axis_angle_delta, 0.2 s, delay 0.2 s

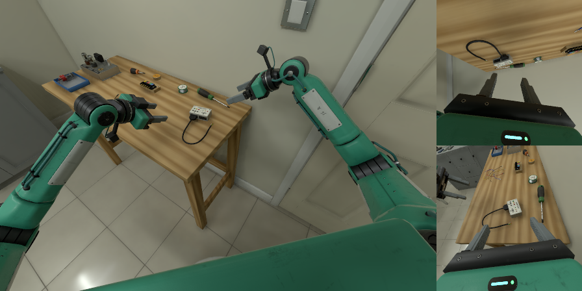R 668 -186 170, 46 67 -58, 80 -60 -6, 92. L 656 99 139, 60 -55 -58, 79 52 32, 54. Camera 132 -15 529, 64 -13 -76, -19 -98 0

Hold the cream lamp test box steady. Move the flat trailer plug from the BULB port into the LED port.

right position: 2.7 3.3 -1.6; rotation: -0.87 0.43 0.24 6.0; gripper: 8.4
left position: 1.5 -2.5 -0.8; rotation: 0.69 -0.46 -0.57 43.2
